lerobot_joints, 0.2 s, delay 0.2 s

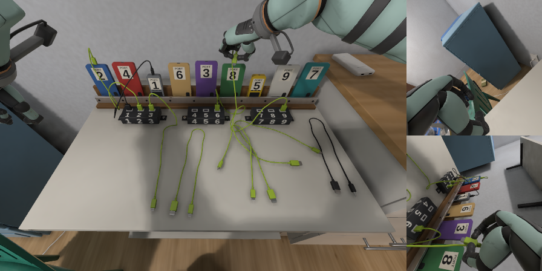R joints 111 59 -70 88 -110 61 145, 677 -83 220, 48 -11 -87, 35 93 8, 3, tips 14 28 90, 16 48 92, 6 38 53. L joints 156 84 -122 122 -133 140 -91, 445 325 213, 0 -1 -100, 0 -100 1, 15, tips 14 -20 90, 14 -59 92, 5 -37 62. Torso joints 118. Base. Head 0 33. Camera 241 1 432, 63 0 -77, 0 -100 0
{"right_j1.pos": 110.8, "right_j2.pos": 58.6, "right_j3.pos": -70.0, "right_j4.pos": 88.0, "right_j5.pos": -110.2, "right_j6.pos": 60.9, "right_j7.pos": 145.0, "right_grip.pos": 3, "right_thumb_x.pos": 14.5, "right_thumb_y.pos": 27.6, "right_thumb_z.pos": 90.2, "right_index_x.pos": 15.6, "right_index_y.pos": 47.6, "right_index_z.pos": 92.1, "right_middle_x.pos": 5.7, "right_middle_y.pos": 38.1, "right_middle_z.pos": 52.7, "left_j1.pos": 156.2, "left_j2.pos": 83.8, "left_j3.pos": -122.3, "left_j4.pos": 122.3, "left_j5.pos": -133.3, "left_j6.pos": 140.1, "left_j7.pos": -90.6, "left_grip.pos": 18, "left_thumb_x.pos": 14.3, "left_thumb_y.pos": -20.3, "left_thumb_z.pos": 90.4, "left_index_x.pos": 14.1, "left_index_y.pos": -58.7, "left_index_z.pos": 91.7, "left_middle_x.pos": 5.3, "left_middle_y.pos": -36.7, "left_middle_z.pos": 62.1, "t1.pos": 118.0, "forward.pos": 0.0, "left.pos": 0.0, "turn_left.pos": 0.0, "pan.pos": -0.1, "tilt.pos": 33.0}

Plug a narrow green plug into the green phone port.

{"right_j1.pos": 102.1, "right_j2.pos": 56.9, "right_j3.pos": -63.8, "right_j4.pos": 79.1, "right_j5.pos": -95.1, "right_j6.pos": 51.8, "right_j7.pos": 109.4, "right_grip.pos": 1, "right_thumb_x.pos": 16.7, "right_thumb_y.pos": 44.1, "right_thumb_z.pos": 80.8, "right_index_x.pos": 19.0, "right_index_y.pos": 31.8, "right_index_z.pos": 80.3, "right_middle_x.pos": 5.7, "right_middle_y.pos": 38.2, "right_middle_z.pos": 52.6, "left_j1.pos": 156.3, "left_j2.pos": 83.8, "left_j3.pos": -122.3, "left_j4.pos": 122.3, "left_j5.pos": -133.4, "left_j6.pos": 140.1, "left_j7.pos": -90.6, "left_grip.pos": 18, "left_thumb_x.pos": 14.6, "left_thumb_y.pos": -20.5, "left_thumb_z.pos": 90.4, "left_index_x.pos": 14.8, "left_index_y.pos": -59.2, "left_index_z.pos": 91.3, "left_middle_x.pos": 5.3, "left_middle_y.pos": -36.8, "left_middle_z.pos": 62.0, "t1.pos": 118.0, "forward.pos": 0.0, "left.pos": 0.2, "turn_left.pos": 0.0, "pan.pos": -0.1, "tilt.pos": 32.9}
